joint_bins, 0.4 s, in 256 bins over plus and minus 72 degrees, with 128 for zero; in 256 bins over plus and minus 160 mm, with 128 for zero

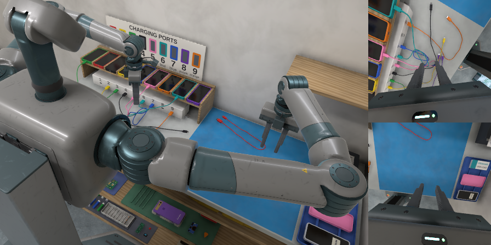R joints 97 77 -92 111 93 -94 35, 499 -490 1097, 0 0 -100, -1 -100 0, 40. L joints 95 32 -102 114 90 -79 25, 536 119 1028, 0 0 -100, -84 -55 0, 37. Torso joints 807. Base. Camera -280 -501 1839, 66 31 -68, 47 -88 6

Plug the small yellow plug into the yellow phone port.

128 128 128 128 128 128 128 79 121 111 126 126 121 131 120 79 130 128 128 128
